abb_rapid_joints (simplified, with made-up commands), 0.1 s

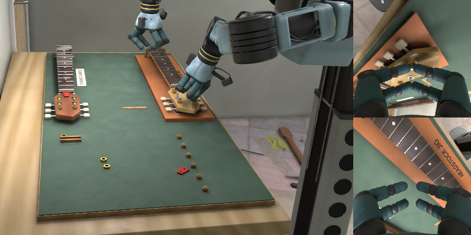R joints 112 55 -123 104 -81 74 83, 474 -265 102, 0 0 -100, -78 63 0, 13, tips 19 -15 109, 19 15 109, -19 14 109, -19 -14 109. L joints 86 37 -104 131 -124 70 156, 377 35 59, 31 -21 -93, 56 83 1, 4, tips 19 10 109, 19 -11 109, -19 -6 107, -19 5 107. Torso joints 723. Base. Camera 580 1346 574, -12 -91 -40, -99 10 7
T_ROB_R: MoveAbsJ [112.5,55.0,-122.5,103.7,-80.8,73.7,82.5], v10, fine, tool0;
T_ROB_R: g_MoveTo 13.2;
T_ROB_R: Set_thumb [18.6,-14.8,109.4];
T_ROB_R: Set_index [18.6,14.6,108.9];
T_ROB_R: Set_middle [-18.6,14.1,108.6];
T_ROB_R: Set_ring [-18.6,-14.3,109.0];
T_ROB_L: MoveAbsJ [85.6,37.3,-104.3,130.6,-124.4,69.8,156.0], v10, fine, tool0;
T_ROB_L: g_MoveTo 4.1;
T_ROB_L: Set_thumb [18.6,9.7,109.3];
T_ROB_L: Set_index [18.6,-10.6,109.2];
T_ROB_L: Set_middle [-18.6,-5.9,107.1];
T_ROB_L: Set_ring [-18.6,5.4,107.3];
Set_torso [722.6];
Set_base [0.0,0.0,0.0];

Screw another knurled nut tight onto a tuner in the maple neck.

T_ROB_R: g_MoveTo 13.0;
T_ROB_R: Set_thumb [18.6,-15.1,109.5];
T_ROB_R: Set_index [18.6,14.5,108.9];
T_ROB_R: Set_middle [-18.6,13.9,108.8];
T_ROB_R: Set_ring [-18.6,-14.1,108.9];
T_ROB_L: MoveAbsJ [86.0,38.0,-104.7,130.5,-123.7,68.1,152.0], v30, fine, tool0;
T_ROB_L: g_MoveTo 0.0;
T_ROB_L: Set_thumb [18.6,3.8,104.7];
T_ROB_L: Set_index [18.6,-1.7,103.3];
T_ROB_L: Set_middle [-18.6,-0.6,103.5];
T_ROB_L: Set_ring [-18.6,0.6,103.7];
Set_base [0.0,0.1,0.0];
